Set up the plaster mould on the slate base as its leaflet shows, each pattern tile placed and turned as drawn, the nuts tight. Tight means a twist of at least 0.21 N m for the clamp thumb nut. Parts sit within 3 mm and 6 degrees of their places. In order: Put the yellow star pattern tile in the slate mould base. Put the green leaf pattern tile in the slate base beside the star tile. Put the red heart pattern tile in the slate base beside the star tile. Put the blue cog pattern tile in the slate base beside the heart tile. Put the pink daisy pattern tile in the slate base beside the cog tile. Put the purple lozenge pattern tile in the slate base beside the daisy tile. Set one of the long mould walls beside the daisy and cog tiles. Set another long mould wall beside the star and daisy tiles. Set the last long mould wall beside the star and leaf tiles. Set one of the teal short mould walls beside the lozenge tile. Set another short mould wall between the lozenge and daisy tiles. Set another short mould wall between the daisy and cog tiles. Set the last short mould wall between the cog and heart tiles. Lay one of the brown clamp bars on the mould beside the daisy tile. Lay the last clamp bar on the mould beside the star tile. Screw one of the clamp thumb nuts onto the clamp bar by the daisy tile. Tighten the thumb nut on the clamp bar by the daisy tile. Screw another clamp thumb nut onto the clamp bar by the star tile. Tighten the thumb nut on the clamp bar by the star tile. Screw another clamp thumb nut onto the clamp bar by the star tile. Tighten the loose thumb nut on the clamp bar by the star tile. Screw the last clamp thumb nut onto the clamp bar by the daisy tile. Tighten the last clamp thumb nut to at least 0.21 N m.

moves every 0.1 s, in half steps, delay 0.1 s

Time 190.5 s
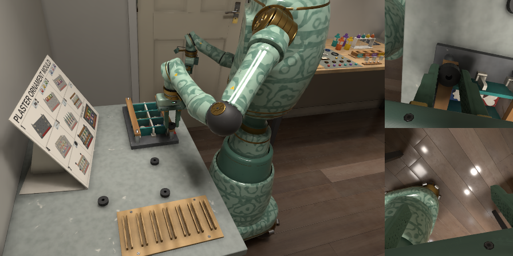C535 R508673623500600500515500599110e570631587 L489649465500600500401500484028e524596402

L500500500500614500500
L500500500501614498500
L500500500501614498500
L500500500500614500500e504508501
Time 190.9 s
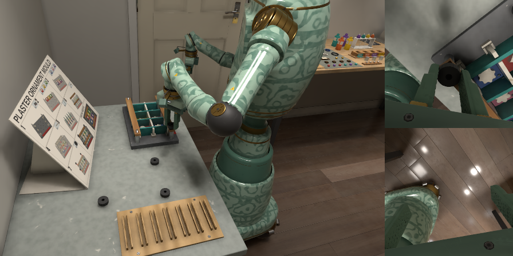C535 R508673623500600500515500599110e570631587 L489649465500600500424500565028e524596402

L500500500502616501500
L500500500502614501500
L500500500502616501500
L500500500503614500500e506506502
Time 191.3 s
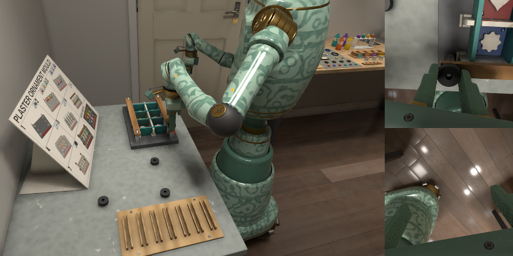C535 R508673623500600500515500599110e570631587 L489649465500600499499501600028e525597402

L500500500503616500500
L500500500503614500500
L500500500501614498500
L500500500501608498500e505508504
